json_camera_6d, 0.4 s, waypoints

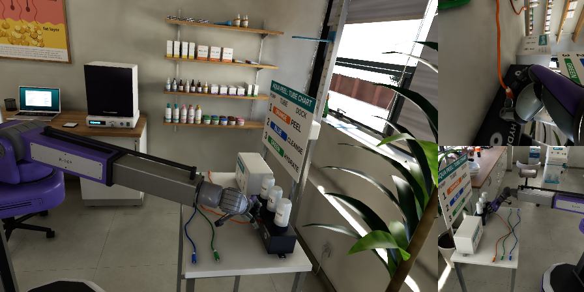R 139 278 978, 61 72 33, -7 -37 93, 10, tips 18 27 103, 17 68 105, 6 35 83, -9 33 82, -18 32 69. Base. Camera 1523, 9 -93 -37
{"arm": {"position": [0.139, 0.278, 0.978], "rotation": [-0.788, 0.589, 0.179, -0.067, -0.371, 0.926], "gripper": 0.010, "thumb": [0.018, 0.027, 0.103], "index": [0.017, 0.068, 0.105], "middle": [0.006, 0.035, 0.083], "ring": [-0.009, 0.033, 0.082], "little": [-0.018, 0.032, 0.069]}, "base": [0.000, 0.000, 0.000]}

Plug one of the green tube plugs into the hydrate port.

{"arm": {"position": [0.112, 0.263, 0.956], "rotation": [-0.786, 0.551, 0.280, 0.084, -0.355, 0.931], "gripper": 0.010, "thumb": [0.017, 0.027, 0.104], "index": [0.017, 0.068, 0.105], "middle": [0.006, 0.036, 0.087], "ring": [-0.009, 0.032, 0.078], "little": [-0.018, 0.032, 0.070]}, "base": [0.000, 0.000, 0.000]}
